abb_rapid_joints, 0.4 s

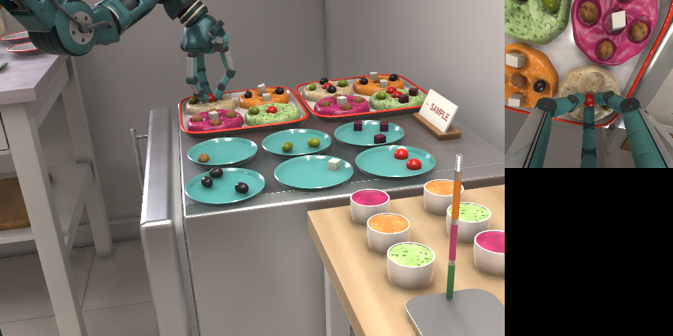R joints -64 30 76 -35 -86 -119, 349 417 888, 0 0 -100, -100 0 0, 15, tips 0 -16 152, 15 9 153, -13 7 152. Torso joints 727. Base. Camera 601 -752 1235, -14 90 -41, 99 11 -8
MoveAbsJ [-64.4,29.6,76.0,-35.4,-86.3,-119.4], vmax, fine, tool0;
g_MoveTo 15.1;
Set_thumb [0.0,-16.0,152.5];
Set_index [14.8,8.6,152.8];
Set_middle [-12.6,7.3,151.8];
Set_torso [726.8];
Set_base [0.0,0.0,0.0];

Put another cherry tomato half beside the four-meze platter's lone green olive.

MoveAbsJ [-64.4,29.8,76.5,-35.4,-86.9,-119.7], vmax, fine, tool0;
g_MoveTo 20.7;
Set_thumb [0.0,-19.4,153.0];
Set_index [17.6,10.0,153.2];
Set_middle [-15.6,8.6,152.1];
